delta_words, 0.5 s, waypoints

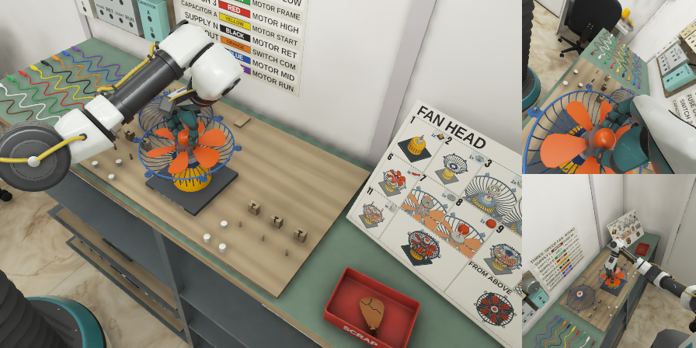R -157 569 659, -1 100 0, -74 -1 68, 29, tips 16 25 125, 24 69 125, 6 69 125, -10 40 65, -21 39 59. Base. Camera 731, 1 72 69, 100 -1 0

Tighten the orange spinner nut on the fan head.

R right 1 up 1 ccw 1 close 17t499514497i499495499m500494498r500500495l500500495 B500500500
